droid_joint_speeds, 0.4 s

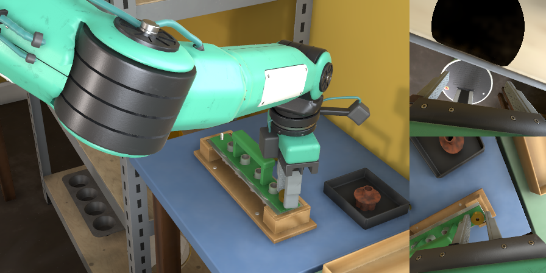R joints 49 66 -71 86 -106 69 -130, 548 -503 64, 1 0 -100, -49 -87 -1, 29. L joints 40 7 -64 108 43 -115 78, 421 -51 157, 0 0 -100, 0 -100 0, 110. Torso joints 721. Base. Camera -30 -1025 666, 52 65 -55, 78 -62 0

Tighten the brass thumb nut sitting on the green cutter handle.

[0.03, 0.00, -0.03, 0.00, 0.02, 0.00, -0.87, 0.85, 0.00, 0.00, 0.00, 0.00, 0.00, 0.00, 0.00, 0.00, 0.000, 0.000, 0.000, 0.000]
